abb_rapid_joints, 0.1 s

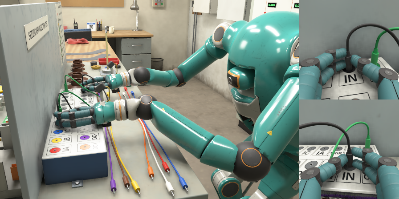R joints 47 46 -20 112 -9 -44 145, 677 -223 869, 98 12 -13, 12 -99 0, 5, tips 0 -10 145, 12 12 147, -12 12 147. L joints 66 31 -31 94 -21 -49 144, 743 98 891, 99 -10 -8, -11 -99 -11, 4, tips 0 10 144, 12 -11 146, -12 -11 146. Torso joints 366. Base. Camera 667 805 1189, -22 -91 -34, -97 23 1
T_ROB_R: MoveAbsJ [46.7,45.6,-19.7,111.5,-9.2,-43.7,145.4], vmax, fine, tool0;
T_ROB_R: g_MoveTo 5.0;
T_ROB_R: Set_thumb [0.0,-10.3,144.7];
T_ROB_R: Set_index [11.5,11.6,146.9];
T_ROB_R: Set_middle [-11.5,11.8,146.9];
T_ROB_L: MoveAbsJ [65.6,30.6,-31.2,94.3,-21.3,-48.6,144.4], vmax, fine, tool0;
T_ROB_L: g_MoveTo 4.1;
T_ROB_L: Set_thumb [0.0,10.2,144.0];
T_ROB_L: Set_index [11.5,-10.8,145.7];
T_ROB_L: Set_middle [-11.5,-11.1,146.1];
Set_torso [365.8];
Set_base [0.0,0.0,0.0];

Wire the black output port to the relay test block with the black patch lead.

T_ROB_R: MoveAbsJ [46.8,45.6,-19.7,111.3,-9.2,-43.5,145.5], vmax, fine, tool0;
T_ROB_R: g_MoveTo 0.0;
T_ROB_R: Set_thumb [0.0,-14.3,144.7];
T_ROB_R: Set_index [11.5,13.6,145.9];
T_ROB_R: Set_middle [-11.5,13.8,145.9];
T_ROB_L: MoveAbsJ [65.5,30.6,-31.3,94.1,-21.2,-48.6,144.4], vmax, fine, tool0;
T_ROB_L: g_MoveTo 1.2;
T_ROB_L: Set_thumb [0.0,14.2,145.0];
T_ROB_L: Set_index [11.5,-13.8,145.7];
T_ROB_L: Set_middle [-11.5,-14.1,146.1];
